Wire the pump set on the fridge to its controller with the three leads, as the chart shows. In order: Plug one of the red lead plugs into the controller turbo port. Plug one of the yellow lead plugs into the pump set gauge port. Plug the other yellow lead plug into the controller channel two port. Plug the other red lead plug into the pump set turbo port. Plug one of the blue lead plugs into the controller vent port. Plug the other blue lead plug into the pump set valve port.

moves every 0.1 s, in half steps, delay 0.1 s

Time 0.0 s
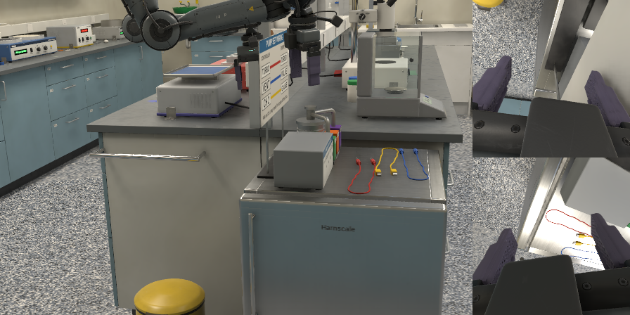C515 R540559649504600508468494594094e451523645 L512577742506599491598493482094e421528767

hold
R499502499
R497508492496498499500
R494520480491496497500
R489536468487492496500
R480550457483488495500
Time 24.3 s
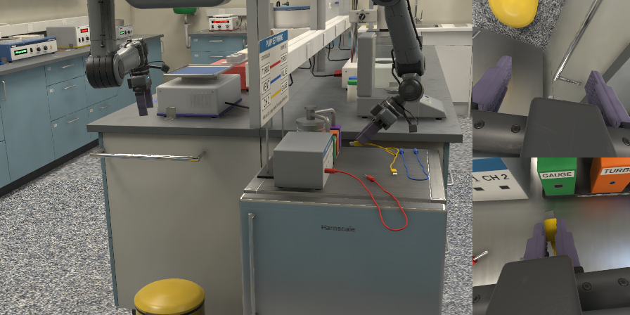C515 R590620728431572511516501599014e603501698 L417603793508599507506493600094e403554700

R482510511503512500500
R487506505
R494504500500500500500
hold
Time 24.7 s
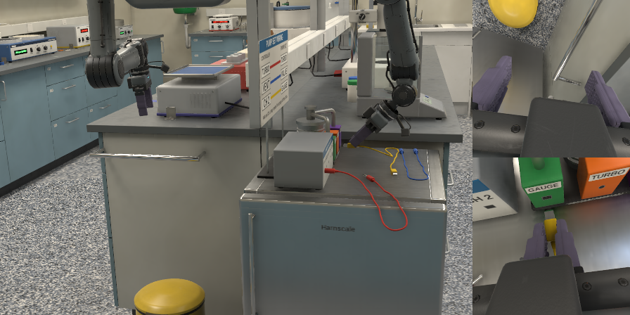C515 R586622730433572519527500596014e602500694 L417603793508599507506493600094e403554700

hold
hold
R494506500
R486512503499502499500
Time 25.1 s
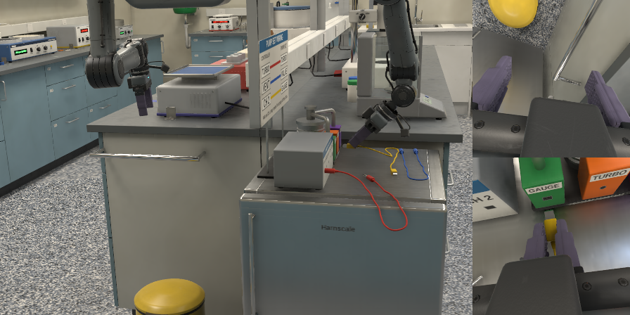C515 R585622730433572519527500596014e602501694 L417603793508599507506493600094e403554700

R479514505
R477512504
R482508505
R485502505
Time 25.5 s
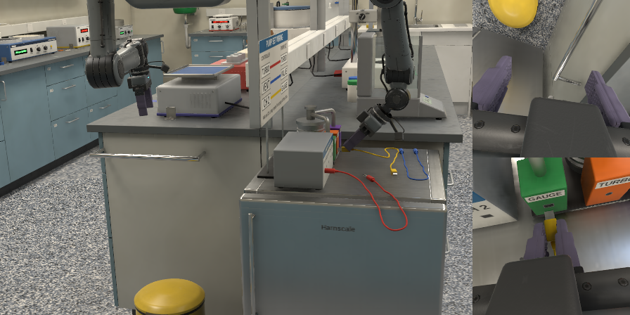C515 R581625731434572519528500596014e601502694 L417603793508599507506493600094e403554700

R483500506
R480500506501500501500
R476502505502502504500
R472502507
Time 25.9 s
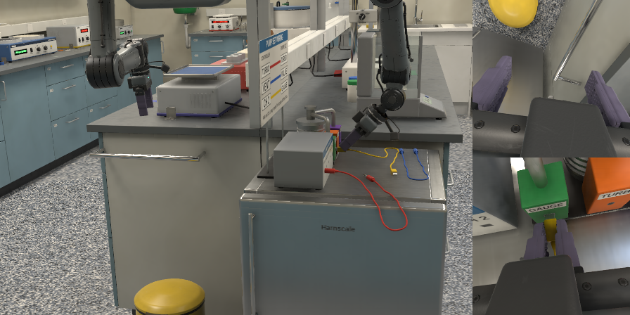C515 R578625732434572519528500596014e601502693 L417603793508599507506493600094e403554700

R470502505502500504500
R472504507
R476504505
R476504505502500507500
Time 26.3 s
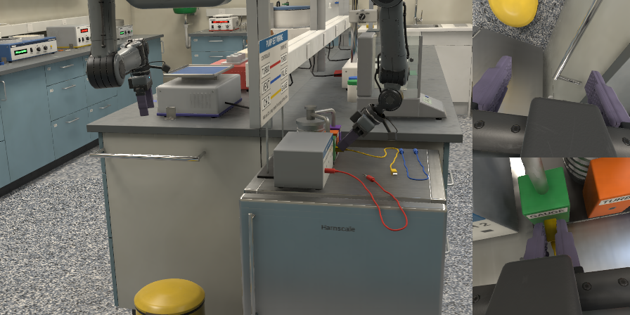C515 R577625733434572520529500596014e601502693 L417603793508599507506493600094e403554700

hold
hold
R492502500500500503500
R506500497499500499500
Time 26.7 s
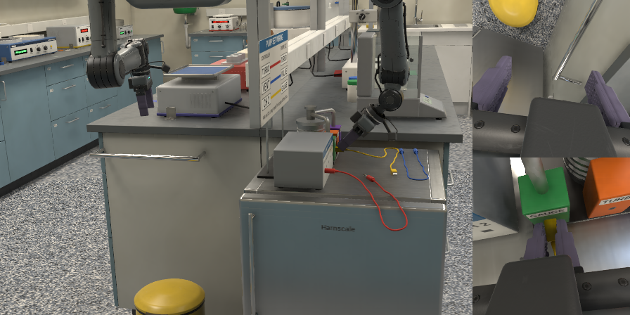C515 R577625733434572520528500596014e601503693 L417603793508599507506493600094e403554700

R508500497
hold
R508500497500500497500
hold
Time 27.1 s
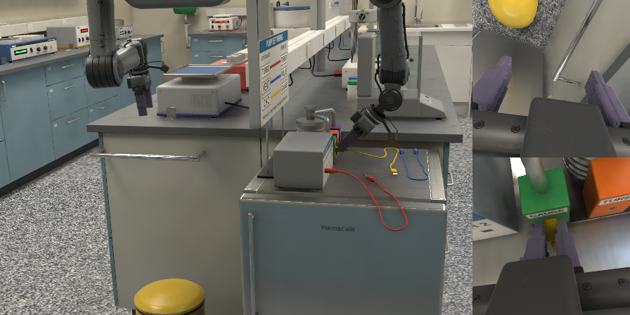C515 R577625733433572519528500596014e601502693 L416602794508599507506493600094e403554700

hold
R507500498499500499513
R504500498
hold
hold
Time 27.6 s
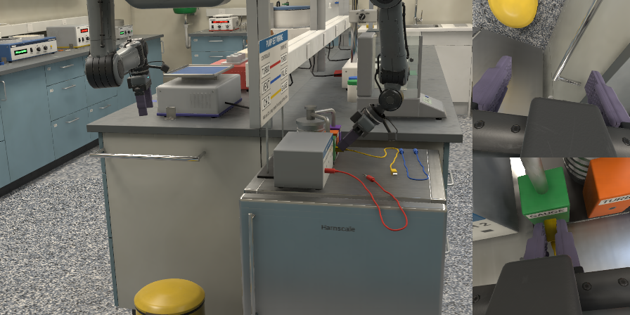C515 R577625733434572520529500596014e601502693 L417602794508599507506493600094e403554700

R500500500500500500500
hold
R501492499
R506482497
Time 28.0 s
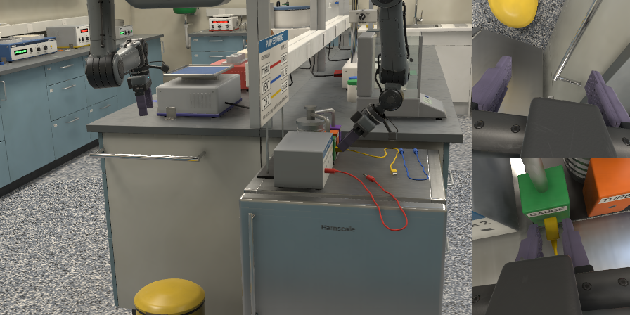C515 R577625732434572519529500596027e601502693 L417603793508599507506493600094e403554700

R513470495500496500500
R517462491500488500504
R523464484501476499500
R527472476501462499500
